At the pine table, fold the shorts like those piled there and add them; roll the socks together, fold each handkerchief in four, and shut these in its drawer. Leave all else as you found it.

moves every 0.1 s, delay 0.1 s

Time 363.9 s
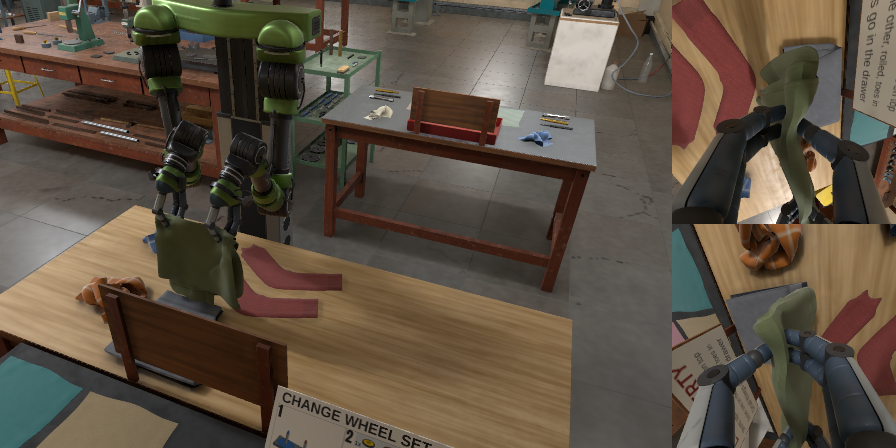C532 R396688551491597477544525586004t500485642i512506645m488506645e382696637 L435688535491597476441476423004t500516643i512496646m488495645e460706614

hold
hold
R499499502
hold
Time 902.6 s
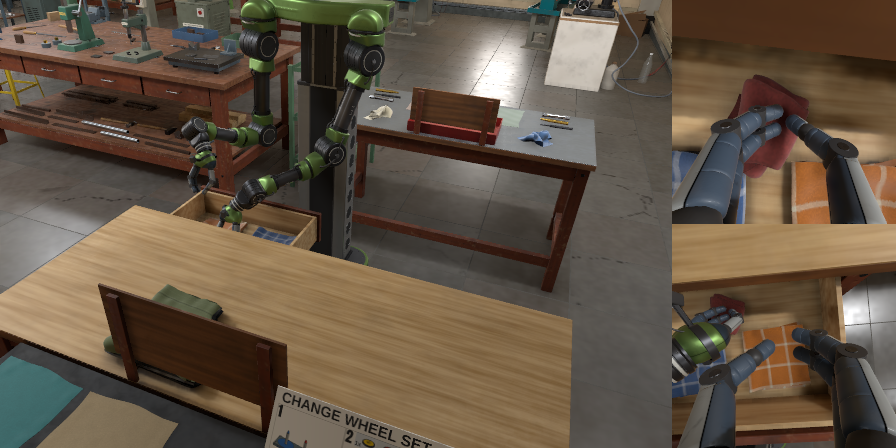C532 R378742694483590459407499537018t500481645i512517646m488517647e428718782 L404783661479582446407500536003t500511646i512490647m488490647e503712726

L507500499
L506500499
L506500499
L505499498
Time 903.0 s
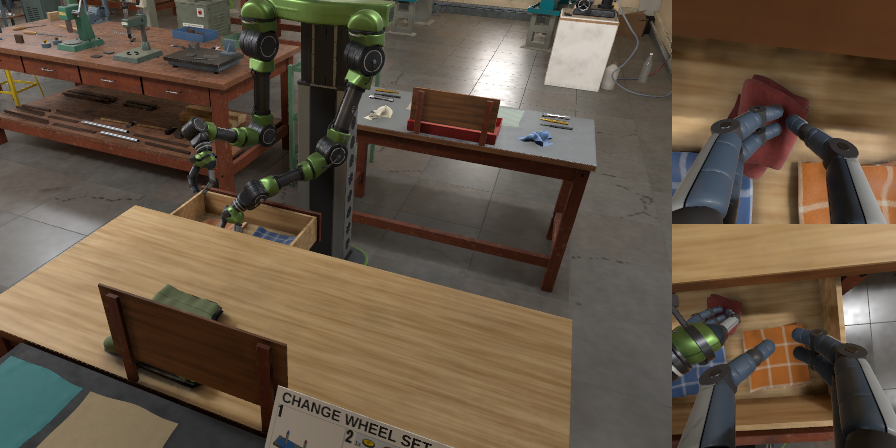C532 R378742694483590459407499537018t500481645i512517646m488517647e428718782 L406783660479582446407500536003t500511646i512490647m488490647e505713727

L504499499
hold
hold
hold
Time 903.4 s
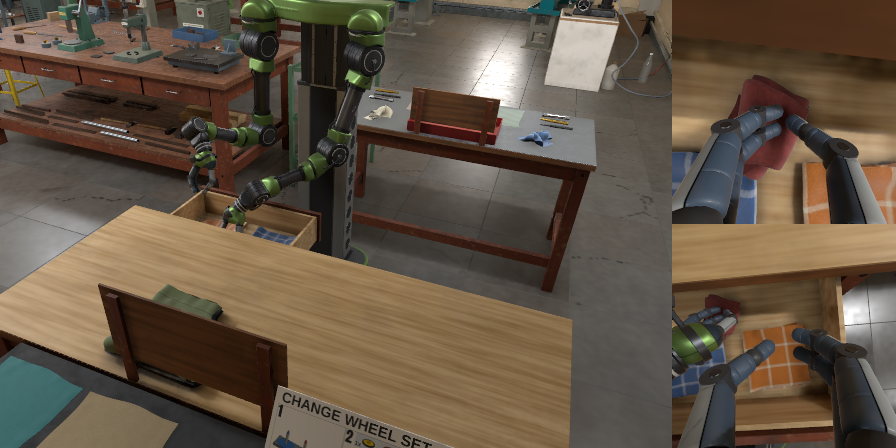C532 R378742694483590459407499537018t500481645i512517646m488517647e428718782 L407783659479582446407500536003t500511646i512490647m488490647e505713727

hold
L501497500
L501495501
L502493501
L502491502
L501490502
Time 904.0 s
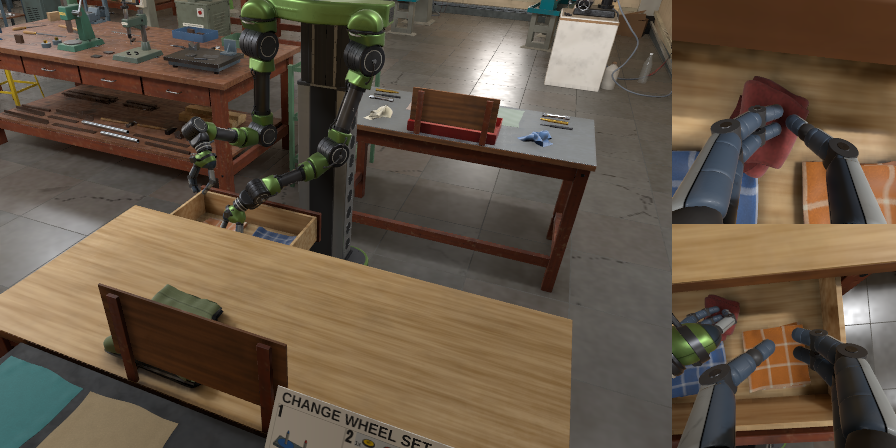C532 R378742694483590459407499537018t500481645i512517646m488517647e428718782 L407781660479582446407500536003t500511646i512490647m488490647e506713727

L501490502
L501489502
L502490502
L501491501
